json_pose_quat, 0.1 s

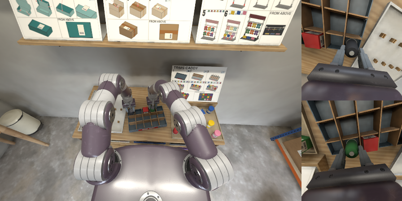R 530 9 916, 0 0 -100, -21 98 0, 42. L 492 188 915, -1 1 -100, -21 98 1, 41. Base. Camera 17 4 1755, 56 2 -82, 4 -100 0
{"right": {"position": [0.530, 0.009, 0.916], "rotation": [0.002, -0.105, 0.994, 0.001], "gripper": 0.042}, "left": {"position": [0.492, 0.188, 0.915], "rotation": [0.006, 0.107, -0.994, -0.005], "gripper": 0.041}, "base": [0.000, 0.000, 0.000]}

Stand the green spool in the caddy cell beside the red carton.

{"right": {"position": [0.529, 0.009, 0.903], "rotation": [0.004, -0.105, 0.994, 0.001], "gripper": 0.030}, "left": {"position": [0.492, 0.189, 0.903], "rotation": [0.003, 0.107, -0.994, -0.004], "gripper": 0.030}}
